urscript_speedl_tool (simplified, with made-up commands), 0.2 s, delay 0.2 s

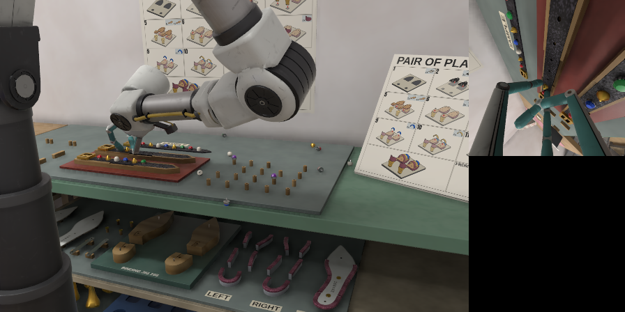R -289 325 1116, -35 65 67, -63 37 -69, 39, tips 0 -17 199, -38 -22 123, -15 9 200. Base. Camera 361, -1 30 95, 100 3 0

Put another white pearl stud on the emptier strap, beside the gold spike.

speedl(in_tool([-0.037, -0.022, -0.043, 0.00, 0.00, 0.00]), a=5)
rq_move(197)
set_thumb([0.000, 0.000, 0.000])
set_index([0.000, 0.000, 0.000])
set_middle([0.000, 0.000, 0.000])
set_base([0.000, 0.000, 0.00])
